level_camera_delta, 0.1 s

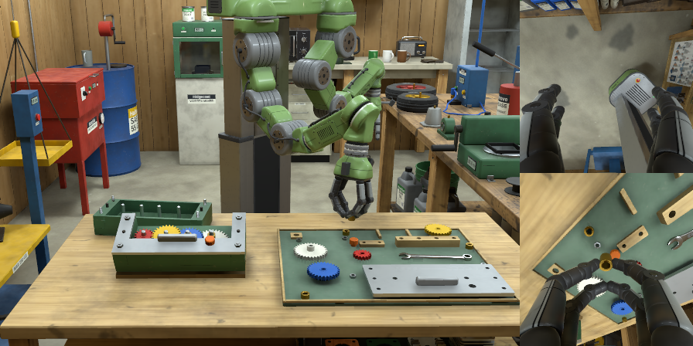R 224 543 1341, -9 99 -13, 79 -1 -62, 13, tips 19 -15 146, 18 14 146, -18 6 143, -18 -5 143. L 447 554 2240, 0 100 0, -6 0 -100, 126, tips 18 74 147, 18 -74 147, -18 -74 147, -18 74 147. Base. Camera 1498, 0 31 95, 100 0 0

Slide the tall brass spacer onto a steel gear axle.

R458485486500483501487t500512495i500482492m500491496r500509495 L500500500 B500500500
